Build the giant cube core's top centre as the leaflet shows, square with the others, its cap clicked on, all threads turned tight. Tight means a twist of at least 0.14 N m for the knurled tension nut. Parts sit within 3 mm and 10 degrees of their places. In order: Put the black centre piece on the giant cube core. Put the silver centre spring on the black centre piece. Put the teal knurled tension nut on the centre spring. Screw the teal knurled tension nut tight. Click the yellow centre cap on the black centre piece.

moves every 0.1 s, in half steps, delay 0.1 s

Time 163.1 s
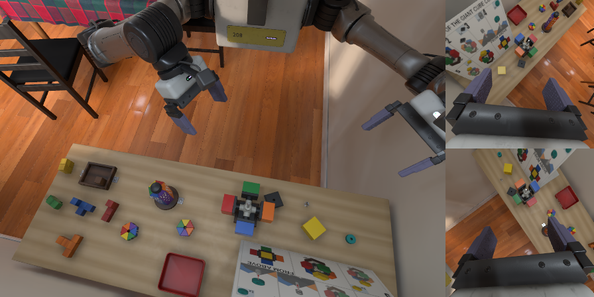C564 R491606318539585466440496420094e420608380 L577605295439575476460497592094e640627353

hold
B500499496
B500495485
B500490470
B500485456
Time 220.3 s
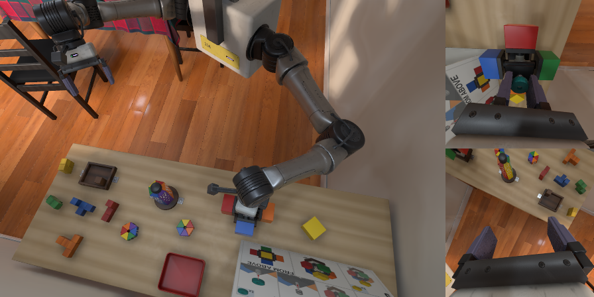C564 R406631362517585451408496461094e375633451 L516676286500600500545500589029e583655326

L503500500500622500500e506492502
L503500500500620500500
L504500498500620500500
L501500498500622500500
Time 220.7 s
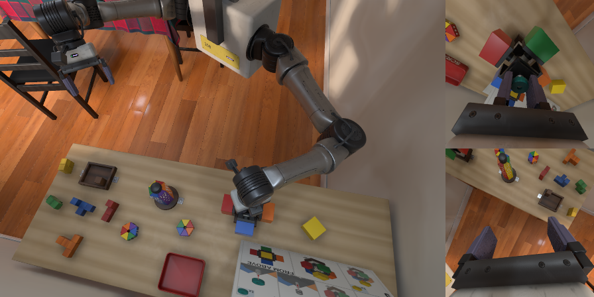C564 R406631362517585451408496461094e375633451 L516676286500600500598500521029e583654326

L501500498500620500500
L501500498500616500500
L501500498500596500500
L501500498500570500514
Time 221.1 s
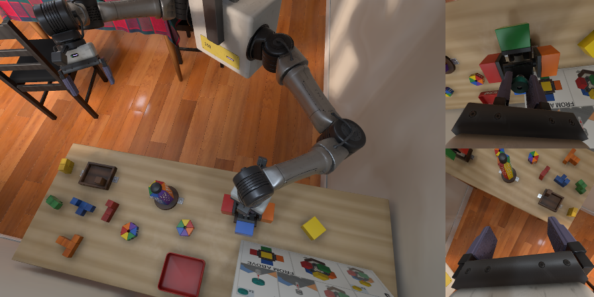C564 R406631362517585451408496461094e375633451 L516676286500600500576500435029e583655326

L501500498500538500500
L501500498500514500500
hold
hold
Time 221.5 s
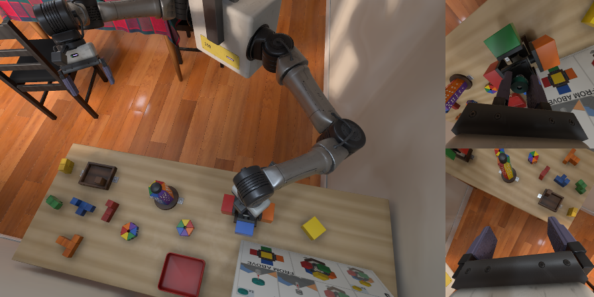C564 R406631362517585451408496461094e375633451 L516676286500600500563500423039e583655326

hold
hold
hold
L500500500500476500500
L500500500500446500500
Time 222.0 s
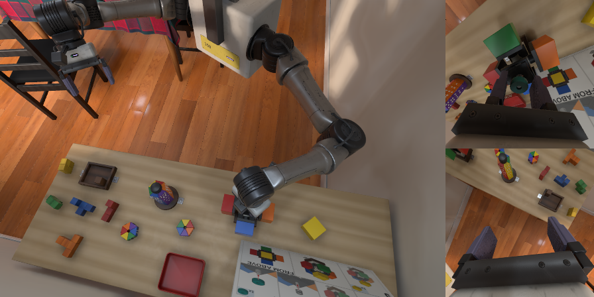C564 R406631362517585451408496461094e375633451 L516676286500600500568500427043e583655326

L500500500500416500500
L500500500500394500500
L500500500500382500500e498496499
L500500500500378500500
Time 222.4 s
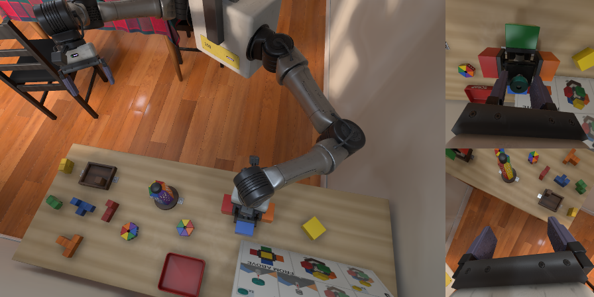C564 R406631362517585451408496461094e375633451 L516676286500600500598500479043e583655326

L500500500500378500500
L500500500500380500500
L500500500500380500500
L500500500500380500500
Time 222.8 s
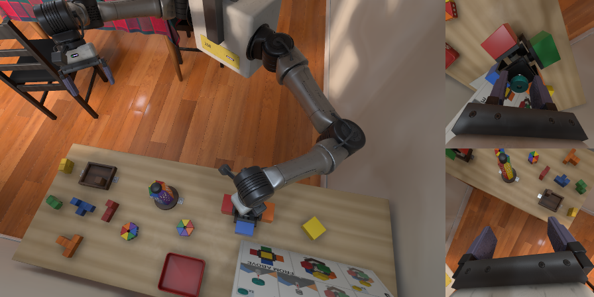C564 R406631362517585451408496461094e375633451 L516676286500600500578500563043e583655326

L500500500500380500500e500498500
L500500500500378500500
L500500500500378500500
L500500500500380500500
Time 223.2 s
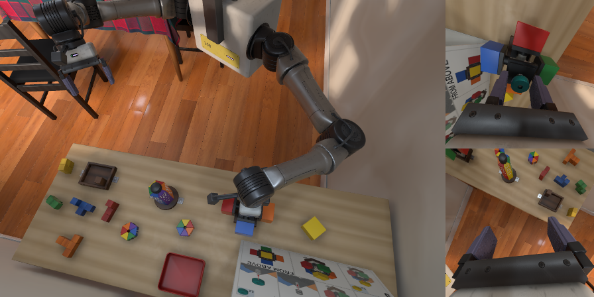C564 R406631362517585451408496461094e375633451 L516676286500600500500500600043e583655326

L500500500500380500500
L500500500500378500500e504496501
L500500500500378500500
L500498500498380499500
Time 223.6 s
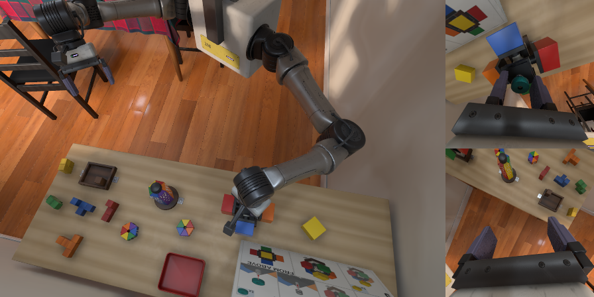C564 R406631362517585451408496461094e375633451 L516676286500600500423500564043e583655326

L500498500500380500500
L500500500500378500500
L500502500500378500500
L500502500500380500500
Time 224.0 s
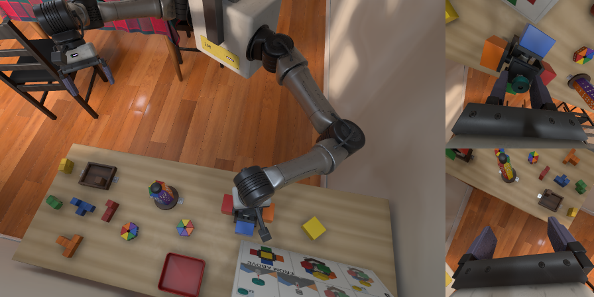C564 R406631362517585451408496461094e375633451 L516676286500600500402500480043e583655326

L500500500500380500500
L500498500500380500500
L500500500500378500500e498494499
L500500500500382500476
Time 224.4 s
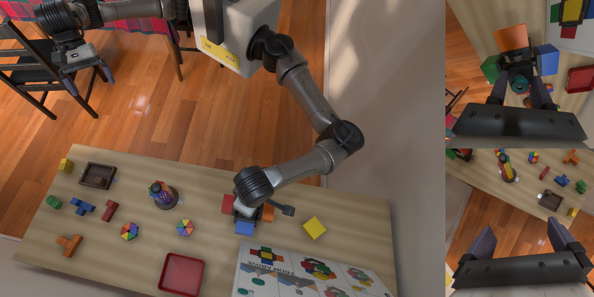C564 R406631362517585451408496461094e375633451 L516676286500600500463500407043e583656326

L500500500500404500500
L500500500500430500500
L500500500500462500500
hold
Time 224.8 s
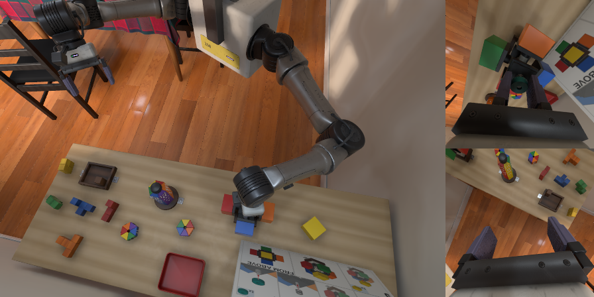C564 R406631362517585451408496461094e375633451 L516676286500600500516500401029e583656326

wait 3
L498500499500500500500
hold
hold
L498500499500536500500
L498500499500572500500
